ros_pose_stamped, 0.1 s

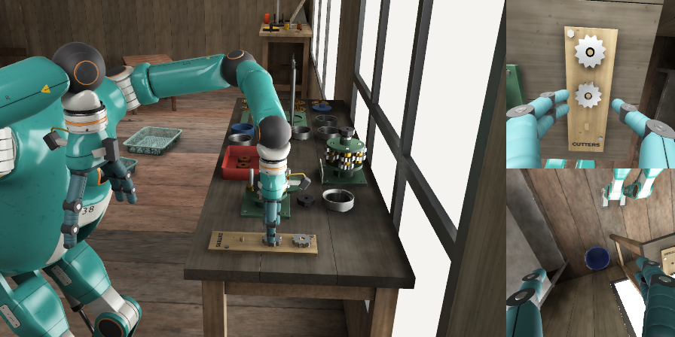R 387 -299 247, 1 1 -100, 0 100 1, 126, tips 0 -75 146, 12 74 147, -12 74 147. L 562 71 50, 0 0 -100, 27 -96 0, 62, tips 0 40 146, 12 -39 146, -12 -39 146. Base. Camera 841 -865 633, -30 86 -41, 94 33 1
right_pose: {position: {x: 0.3869, y: -0.2988, z: 0.2472}, orientation: {x: 0.000, y: 1.000, z: 0.003, w: 0.004}}
right_gripper: {position: 0.1261}
right_thumb: {thumb_x: 0.0000, thumb_y: -0.0749, thumb_z: 0.1456}
right_index: {index_x: 0.0115, index_y: 0.0736, index_z: 0.1467}
right_middle: {middle_x: -0.0115, middle_y: 0.0736, middle_z: 0.1467}
left_pose: {position: {x: 0.5619, y: 0.0713, z: 0.0504}, orientation: {x: -0.990, y: -0.138, z: -0.001, w: 0.000}}
left_gripper: {position: 0.0617}
left_thumb: {thumb_x: 0.0000, thumb_y: 0.0400, thumb_z: 0.1457}
left_index: {index_x: 0.0115, index_y: -0.0387, index_z: 0.1462}
left_middle: {middle_x: -0.0115, middle_y: -0.0388, middle_z: 0.1462}
base: {forward: 0.0000, left: 0.0000, turn_left: 0.000}

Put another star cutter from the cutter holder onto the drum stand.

left_pose: {position: {x: 0.5623, y: 0.0727, z: 0.0354}, orientation: {x: -0.990, y: -0.143, z: -0.001, w: 0.000}}
left_gripper: {position: 0.0519}
left_thumb: {thumb_x: 0.0000, thumb_y: 0.0350, thumb_z: 0.1457}
left_index: {index_x: 0.0115, index_y: -0.0337, index_z: 0.1472}
left_middle: {middle_x: -0.0115, middle_y: -0.0338, middle_z: 0.1472}
base: {forward: 0.0000, left: -0.0001, turn_left: 0.000}
